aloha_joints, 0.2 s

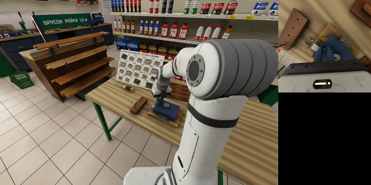R joints 0 10 115 0 55 -13, 494 -2 74, 1 0 -100, 23 -97 0, 15. Torso joints 342. Base. Camera 9 148 563, 77 -2 -64, -3 -100 0
[0.004, 0.177, 2.005, -0.001, 0.954, -0.235, 0.14, 0.342, 0.000, 0.000, 0.000]

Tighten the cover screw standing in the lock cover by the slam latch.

[0.003, 0.179, 2.003, -0.004, 0.958, -0.756, 0.14, 0.342, 0.000, 0.000, 0.000]
